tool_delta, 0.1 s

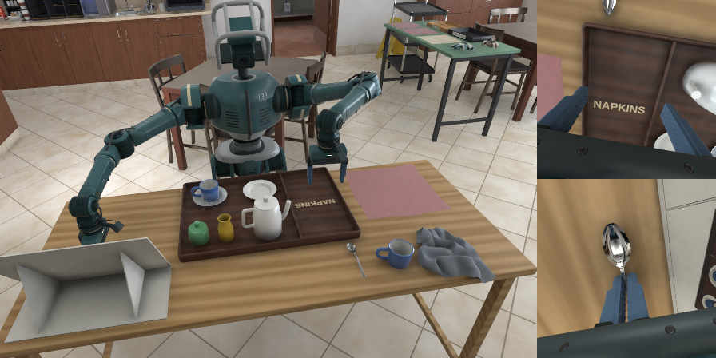R -558 837 822, 1 100 -1, 14 -1 -99, 5. L 163 663 973, 0 100 1, -100 0 -7, 93. Base. Camera 863, -2 56 83, 100 4 0

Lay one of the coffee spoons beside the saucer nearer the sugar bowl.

R502495479500501496499 L500500500 B500500500
